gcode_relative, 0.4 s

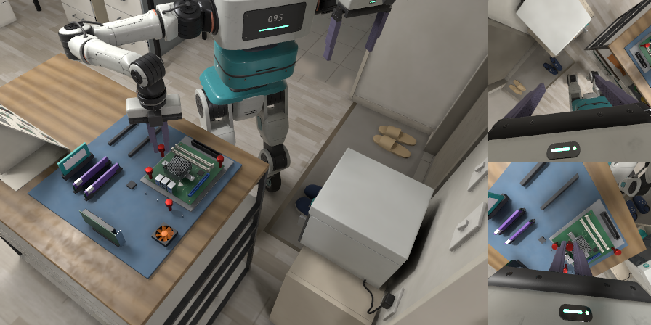R 345 -418 128, 1 -1 -100, 18 98 0, 18. L 346 136 327, 0 0 -100, 0 -100 0, 128. Base. Camera 1029 -497 903, -56 28 -78, 38 92 6

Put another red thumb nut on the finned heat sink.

T1 G91 G1 X-7.5 Y4.0 Z-25.6 A0.0 B0.0 C5.0 S0.3
